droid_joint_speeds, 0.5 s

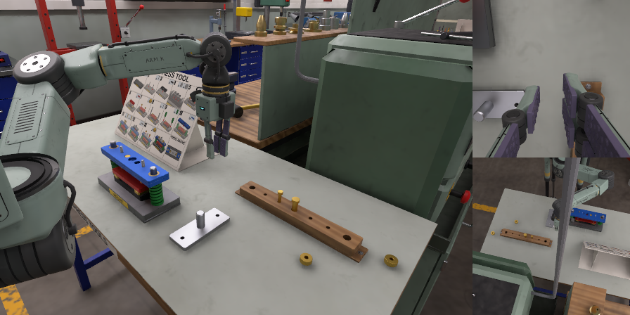R joints -67 113 75 105 -116 -98 47, 664 73 143, -1 1 -100, 100 -1 -1, 22. Torso joints 610. Base. Camera 198 -429 485, 65 60 -47, 68 -73 2

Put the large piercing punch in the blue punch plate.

[0.65, 0.05, 0.17, -0.26, 0.01, 0.05, -0.35, 0.81, 0.001, 0.000, 0.000, 0.000]
